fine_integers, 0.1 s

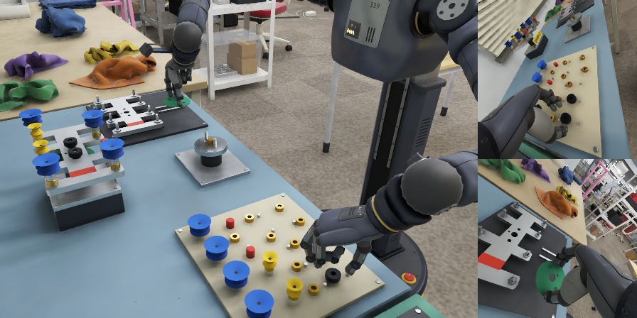R 535 -273 72, 0 0 -100, -13 -99 0, 57, tips 15 8 125, 24 79 125, 6 82 126, -10 42 57, -22 42 51. L 544 431 41, 0 0 -100, -58 82 0, 35, tips 15 -22 124, 24 -72 125, 6 -72 125, -10 -40 66, -21 -39 60. Base. Camera 934 791 547, -42 -74 -52, -87 49 1
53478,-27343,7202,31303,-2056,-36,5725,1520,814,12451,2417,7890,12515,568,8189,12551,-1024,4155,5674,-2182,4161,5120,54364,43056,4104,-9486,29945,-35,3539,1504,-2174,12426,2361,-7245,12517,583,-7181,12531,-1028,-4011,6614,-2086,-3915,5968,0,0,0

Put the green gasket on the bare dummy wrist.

53645,-25235,7689,31348,1090,-31,4217,1590,2220,12348,2350,7236,12427,568,7477,12427,-1051,4154,5687,-2165,4222,5051,54367,43077,4082,-9487,29945,-42,3579,1513,-2161,12426,2358,-7271,12514,580,-7201,12537,-1044,-4023,6604,-2039,-3918,5974,-6,0,3
